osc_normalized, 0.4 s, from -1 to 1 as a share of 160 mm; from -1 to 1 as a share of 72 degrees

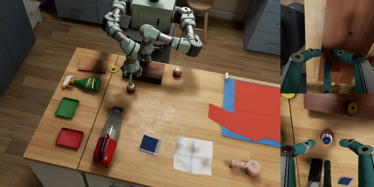R 602 -17 126, 0 1 -100, 36 93 1, 67, tips 0 -42 146, 36 21 147, -36 21 147. L 406 30 84, 0 0 -100, 78 62 0, 33, tips 0 24 146, 21 -12 146, -21 -12 147. Base. Camera 1658 226 1439, -59 -10 -80, -22 98 3

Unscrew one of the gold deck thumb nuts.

[0.000, 0.000, 0.000, 0.000, 0.000, 0.000, 0.05, 0.000, 0.000, 0.000, 0.000, 0.000, 0.000, 0.000, 0.000, 0.000, -0.004, 0.002, 0.001, 0.000, 0.001, -0.694, 0.53, 0.000, 0.000, 0.000, 0.000, 0.000, 0.000, 0.000, 0.000, 0.000, 0.000, 0.000, 0.000]
